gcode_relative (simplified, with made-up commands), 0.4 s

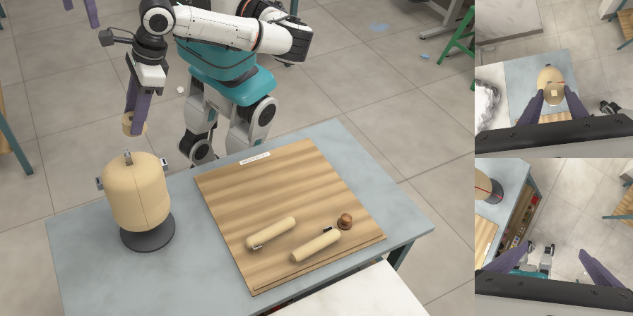R 412 -157 428, 0 0 -100, 0 -100 0, 128. L 562 291 408, 32 -13 -94, -39 -92 0, 50. Base. Camera 900 952 1078, -47 -46 -75, -70 71 0

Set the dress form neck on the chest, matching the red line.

T2 G91 G1 X0.0 Y0.0 Z0.0 A0.0 B-0.1 C0.0 S40.0
M100 (base) 37.3 0.0 0.0
